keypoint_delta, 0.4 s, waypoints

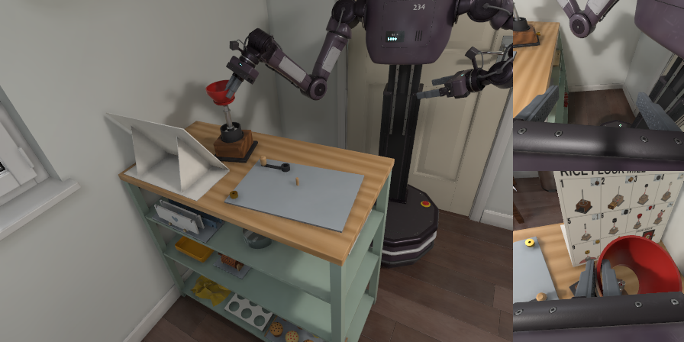R -167 418 1077, -66 68 -31, -61 -26 75, 9. L 514 486 1033, -66 36 66, 71 0 70, 110. Base. Camera 1574, -9 58 81, 99 15 0

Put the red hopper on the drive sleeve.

R500560501494498505506502491 L500500500 B500499500
